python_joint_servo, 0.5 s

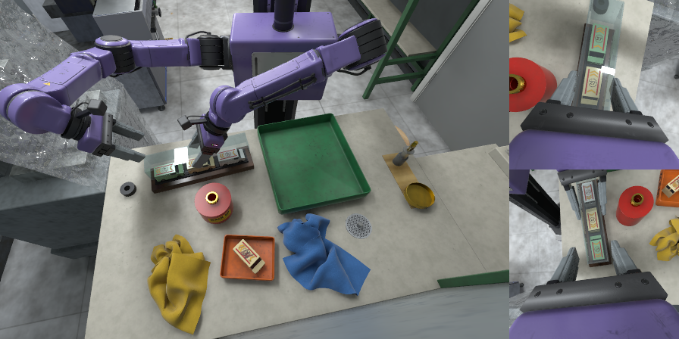R joints 126 65 71 72 80 144 -146, 477 -383 194, -17 56 -81, 96 29 0, 60. L joints 129 -10 67 79 123 43 -9, 439 -259 101, 17 -56 -81, -96 -29 0, 62. Torso joints 586. Base. Camera 822 -58 683, -50 -4 -87, -3 100 -2
right.servo_j([2.196, 1.143, 1.233, 1.251, 1.402, 2.516, -2.549])
right.gripper.move(0.060)
left.servo_j([2.248, -0.182, 1.163, 1.386, 2.154, 0.749, -0.161])
left.gripper.move(0.062)
torso.move(0.586)
base.move(0.000, 0.000, 0.000)

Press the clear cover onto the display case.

right.servo_j([2.194, 1.144, 1.234, 1.253, 1.404, 2.512, -2.546])
left.servo_j([2.242, -0.207, 1.139, 1.370, 2.177, 0.716, -0.160])
left.gripper.move(0.052)
